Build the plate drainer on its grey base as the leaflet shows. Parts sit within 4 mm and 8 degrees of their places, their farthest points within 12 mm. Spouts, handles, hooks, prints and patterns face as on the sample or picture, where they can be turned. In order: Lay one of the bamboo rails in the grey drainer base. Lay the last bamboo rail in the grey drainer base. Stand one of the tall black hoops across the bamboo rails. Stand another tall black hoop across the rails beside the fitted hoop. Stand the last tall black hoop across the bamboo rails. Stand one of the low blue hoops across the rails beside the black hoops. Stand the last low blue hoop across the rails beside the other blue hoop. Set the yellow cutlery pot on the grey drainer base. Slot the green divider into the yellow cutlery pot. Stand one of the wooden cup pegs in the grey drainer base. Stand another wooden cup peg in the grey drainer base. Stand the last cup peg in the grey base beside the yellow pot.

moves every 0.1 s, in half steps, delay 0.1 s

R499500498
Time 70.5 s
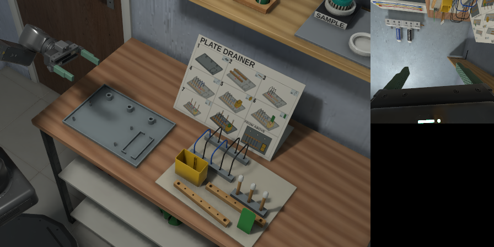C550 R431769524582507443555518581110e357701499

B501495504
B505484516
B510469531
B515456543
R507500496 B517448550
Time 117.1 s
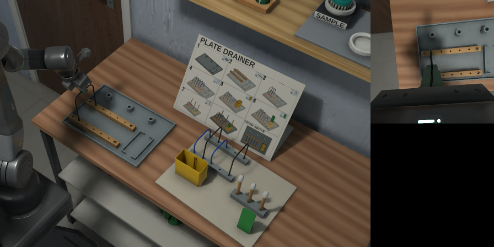C550 R420820550518594527582501443002e381698477

R502514499498500501500
R500516500
R499520498
R501522497
R501522497
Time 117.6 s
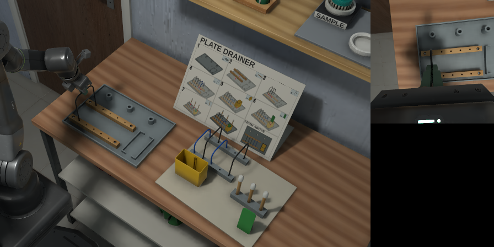C550 R420822550518594528582501443003e382698479

R501520497500500500500
R499520496
R499518496
hold
hold
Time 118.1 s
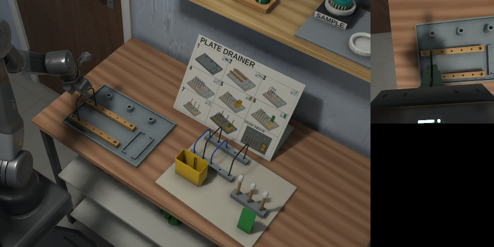C550 R420825550518594528582501443003e382699481

hold
hold
R501506497
R502502499498500501511
hold
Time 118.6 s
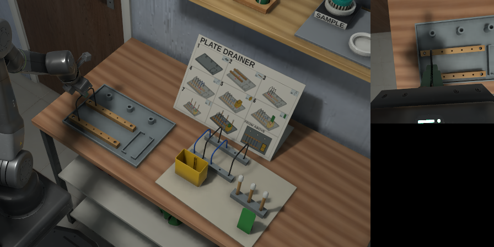C550 R420825550518594528582501443003e382699481

hold
hold
hold
hold
hold
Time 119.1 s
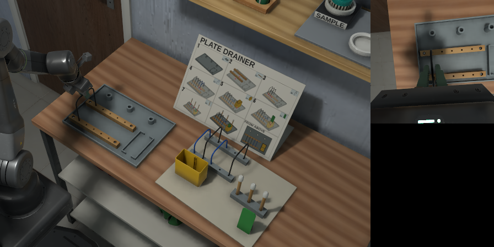C550 R420825550517595527582501443014e383699482

hold
R499486498
R501474497
R502464496
R508462494
R529468490
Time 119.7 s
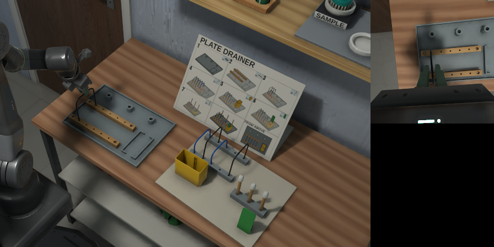C550 R420820550517595527582501443014e382698478

R554478481
R579486471
R594492464500502500500
R601496461
R603494463501502502500
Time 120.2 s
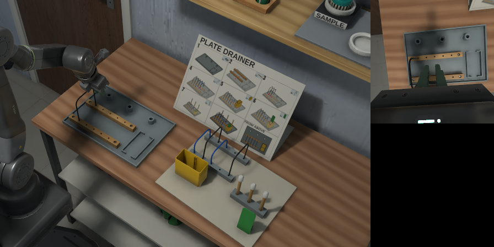C550 R439815543517595528582502443014e385698474

R603494463501504502500
R603494463500504500503
R601494461
R601494461500502500500
R601492461
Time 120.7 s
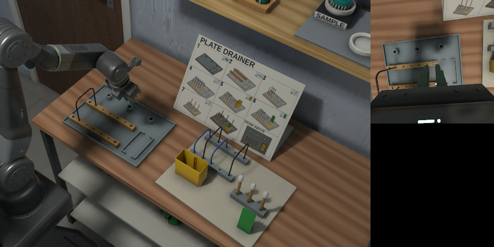C550 R469814532516595528581504441014e399700477

R601492461500502500503
R600492462503504501500
R600492462
R600492462500502500500
R601492464500502500500
